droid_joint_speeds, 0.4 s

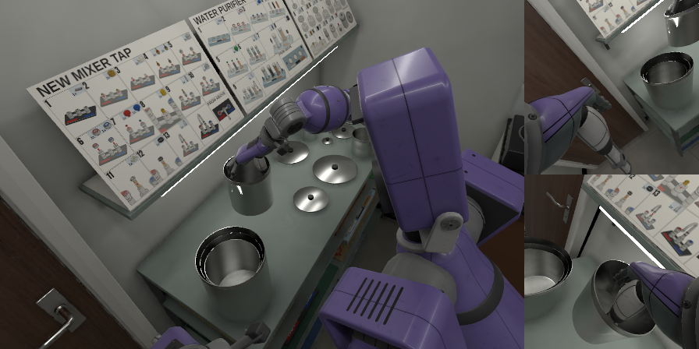R joints 137 32 -81 102 -99 76 -135, 540 -11 267, 0 2 -100, 88 48 1, 86, tips 15 8 127, 21 109 123, 3 109 124, -12 109 120. L joints 6 75 84 126 97 -111 23, 304 408 301, 0 0 -100, -100 0 0, 96, tips 15 12 123, 21 -106 124, 4 -106 125, -13 -107 122. Torso joints 362. Base. Camera 65 436 847, 53 -54 -65, -78 -62 -11

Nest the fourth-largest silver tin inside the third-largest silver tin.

[0.24, -0.39, 0.11, -0.17, 0.27, 0.09, -0.03, 0.00, -0.006, -0.001, 0.000, 0.000, 0.000, 0.000, 0.003, -0.001, 0.000, 0.000, 0.000, 0.000, 0.00, 0.00, 0.00, 0.00, 0.00, 0.00, 0.00, 0.00, 0.000, 0.000, 0.000, 0.000, 0.000, 0.000, 0.000, 0.000, 0.000, 0.000, 0.000, 0.000, 0.000, 0.000, 0.000, 0.000]
